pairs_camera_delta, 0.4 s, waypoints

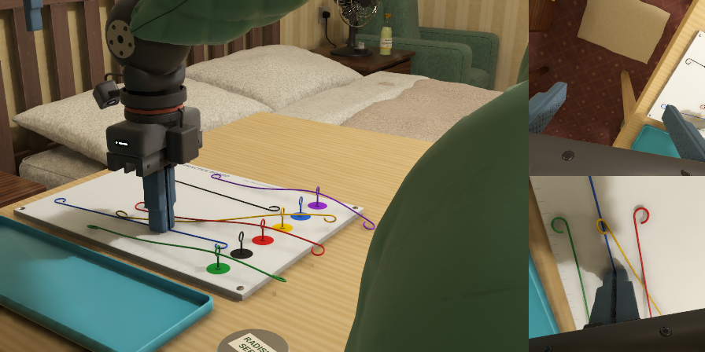R -117 49 746, 0 94 35, 47 -31 83, 2. L -359 -213 891, 0 94 35, 91 15 -40, 110. Camera 329, 0 -94 -35

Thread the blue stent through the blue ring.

R: position x=+0 y=-4 z=-3 rotation rx=+0.8 ry=-0.4 rz=+1.1 grip=+3 | L: position x=-1 y=+1 z=+0 rotation rx=+0.1 ry=+0.0 rz=+0.0
